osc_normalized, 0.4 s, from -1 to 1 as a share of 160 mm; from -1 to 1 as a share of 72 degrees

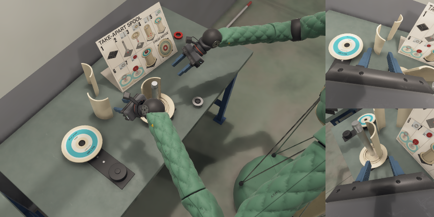R 753 77 203, 43 67 -60, 84 -54 0, 52. L 846 391 222, 83 -3 -56, -4 -100 -1, 45. Camera 326 867 1258, 29 -45 -84, -84 -54 -1

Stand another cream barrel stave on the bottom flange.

[-0.436, -0.103, -0.359, 0.003, 0.001, 0.009, -0.22, 0.568, 0.048, -0.063, -0.002, -0.014, 0.160, 0.25]
